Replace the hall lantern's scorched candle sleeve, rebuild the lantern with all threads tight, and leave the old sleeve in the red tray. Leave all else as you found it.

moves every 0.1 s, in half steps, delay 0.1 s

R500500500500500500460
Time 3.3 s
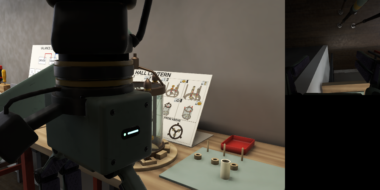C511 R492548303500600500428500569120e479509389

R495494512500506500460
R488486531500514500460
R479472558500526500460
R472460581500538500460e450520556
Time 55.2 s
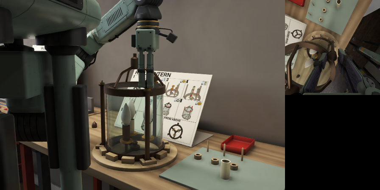C511 R506527443500600500464500407031e443509491

R500500500500616500500e500500500
R500500500500616500500e500500500
R500500500500618500500e499498498
R500500500500616500500e499498498
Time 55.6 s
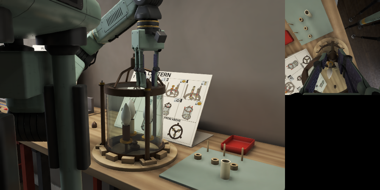C511 R506527443500600500407500463031e443509491

R500500500500618500500e500500500
R500500500500616500500e500498500
R500500500500618500500e500498500
R500500500502616499500e499498498
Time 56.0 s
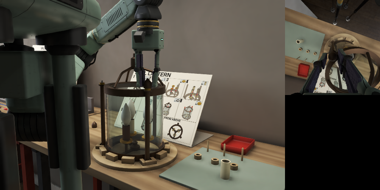C511 R506527443500600500410500544031e443509491

R500500500502618499500e500500500
R500500500501616502500e500500500
R500500500501618502500e500498500
R500500500500618500500e500500500
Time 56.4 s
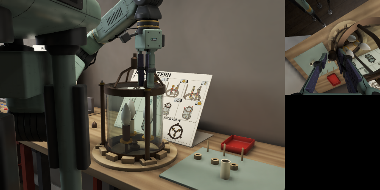C511 R506527443500600500474500596031e443509491

R500500500500592500500e498500501
R500500500500548500500
hold
hold
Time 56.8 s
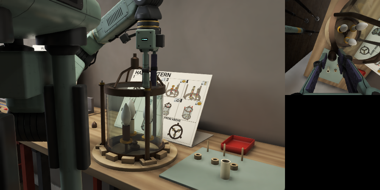C511 R506527443500600500526500597031e443509491

hold
R500500500500500500488
hold
hold
hold
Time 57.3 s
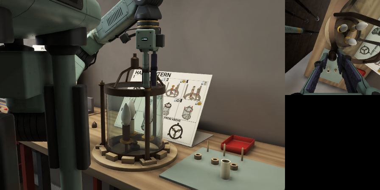C511 R506527443500600500526500597025e444509491

hold
R500500500500500500495
R500500500500474500500
R500500500500430500500e458456479
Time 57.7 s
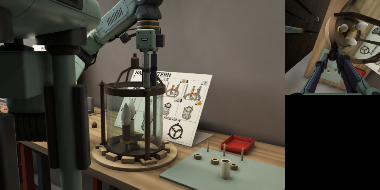C511 R506527443500600500526500597024e444509491

R500500500500396500500
R500500500500386500500e448442465
R500500500500382500500e471466479
R500500500500384500500e492490494
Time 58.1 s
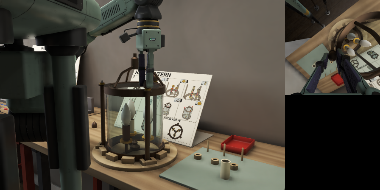C511 R506527443500600500464500593024e434499486

R500500500500384500500e501502502
R500500500500384500500e502502501
R500500500500384500500e501502502
R500500500500386500500e501504502
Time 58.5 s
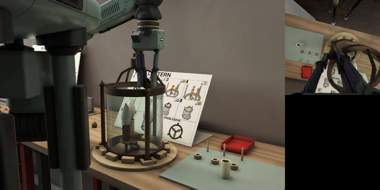C511 R506527443500600500406500535023e433498485

R500500500500384500500e501504502
R500500500500384500500e501502502
R500500500500384500500e501502504
R500500500500382500500e501502502
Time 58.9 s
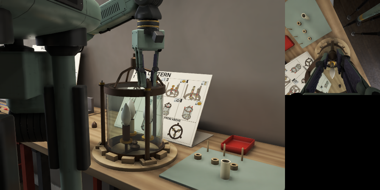C511 R506527443500600500411500455023e433498485

R500500500502384499500e502502501
R500500500502384499500e494494495
R500500500501382498500e492492494
R502500499499382498500e495496497
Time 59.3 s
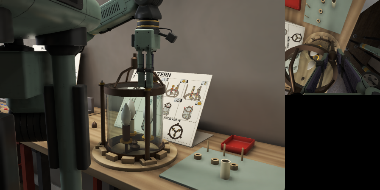C511 R506526443500600500474500403023e433498485

R502500499500382500500e500500500
R502500499500382500500e502500499
R500500500500382500500e502500499
R501500502500382500500e502500501
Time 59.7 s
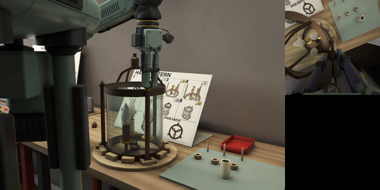C511 R506526443500600500554500416023e433497485

R501500502500382500500e502502501
R501500502500384500500e502502501
R501500502500384500500e499498498
R500500500500382500500e490484488
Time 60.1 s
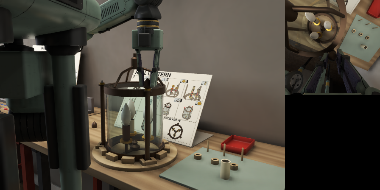C511 R506526443500600500599500484023e433498485

R501500502502406499500e493488490
R501500502502452499500
hold
hold
